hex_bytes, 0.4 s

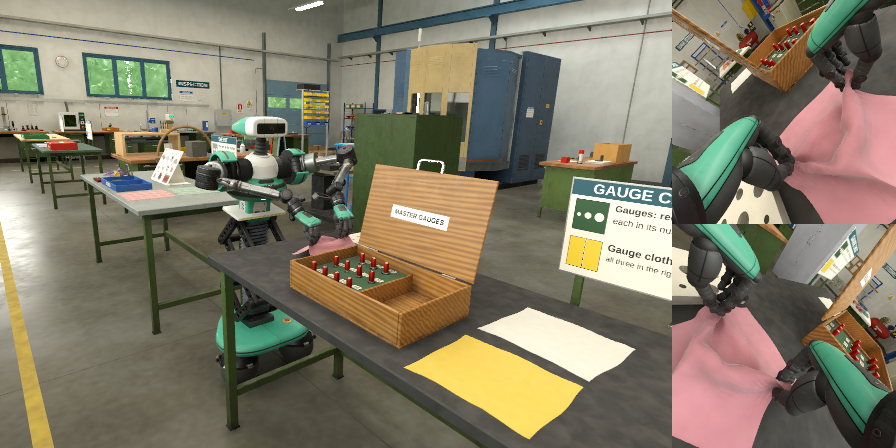R -79 509 1676, 9 100 -3, 91 -9 -39, 0, tips 16 32 124, 21 46 124, 6 44 124, -13 47 122, -27 49 109. L 35 509 1789, 3 100 -9, -39 9 92, 0, tips 14 -36 123, 21 -42 123, 6 -45 125, -13 -47 122, -28 -49 110. Base. Camera 573, 1 25 97, 100 -3 0

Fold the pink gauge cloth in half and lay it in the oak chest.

7FA806791800800800FFF8008008008008008008008008008008008008008008008027F778E800800800FFF800800800800800800800800800800800800800800800800800800
